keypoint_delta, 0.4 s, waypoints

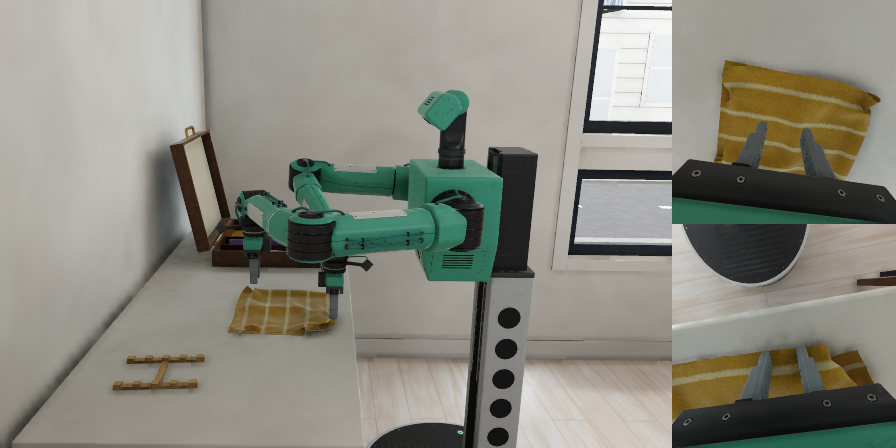R 6 664 1567, 0 100 -1, 2 -1 -100, 31. L -216 567 1576, 0 100 0, -2 0 100, 41. Base. Camera 686, 0 25 97, 100 -2 0

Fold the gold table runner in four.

R500511502499499499499499499 L500500500 B500500500
